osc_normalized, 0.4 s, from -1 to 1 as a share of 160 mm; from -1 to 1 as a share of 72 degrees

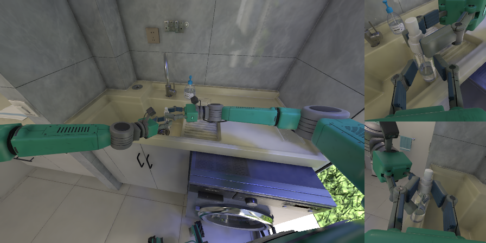R 561 -64 1073, 22 98 0, 98 -22 0, 23. L 558 -55 1030, 55 -76 -35, -81 -58 0, 31. Base. Camera 126 -22 1420, 71 -18 -68, -25 -97 0

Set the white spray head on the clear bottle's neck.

[-0.002, -0.005, -0.037, 0.000, 0.000, 0.000, 1.00, 0.000, 0.000, 0.000, 0.000, 0.000, 0.000, 1.00, 0.000, 0.000, 0.000]
